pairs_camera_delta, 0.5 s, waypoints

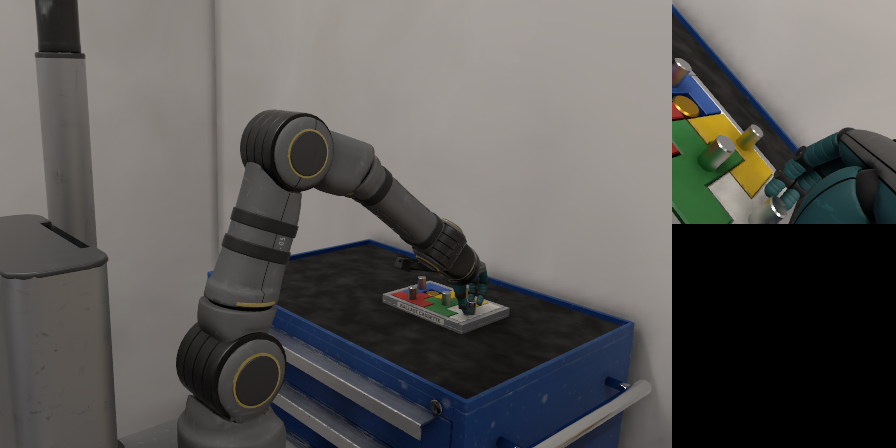R 233 137 1143, 15 85 50, 60 -48 64, 20, tips 13 23 104, 20 55 105, 5 56 106. Base. Camera 437, 3 -97 -24

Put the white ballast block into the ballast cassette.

position x=-29 y=-50 z=-44 rotation rx=-0.4 ry=+0.0 rz=-0.1 grip=+15 thumb thumb_x=+0 thumb_y=-8 thumb_z=+0 index index_x=+0 index_y=+8 index_z=+0 middle middle_x=+0 middle_y=+7 middle_z=-1 | base forward=+0 left=+0 turn_left=+0.0
